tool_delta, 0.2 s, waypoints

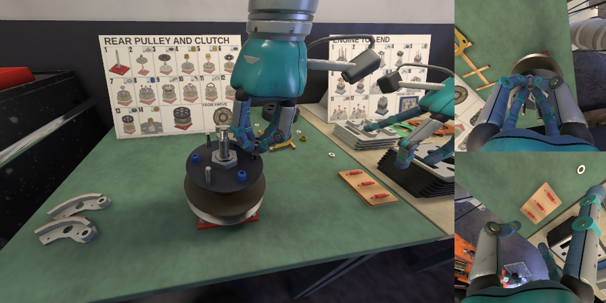R 310 162 185, 0 100 -4, 99 1 17, 43, tips 0 -29 123, 94 0 110, 0 28 123, -96 0 108. L 44 130 191, -3 100 2, 53 3 -85, 9, tips 0 12 123, 12 0 123, 0 -11 123, -11 0 123. Base. Head -9 38. Camera 271, 0 62 79, 100 0 0

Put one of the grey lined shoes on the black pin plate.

R500500500500500501501t500500500i502500498m500500500r500500500 L500500510500500500491t500482489i476500484m500525482r525500483 B500500500
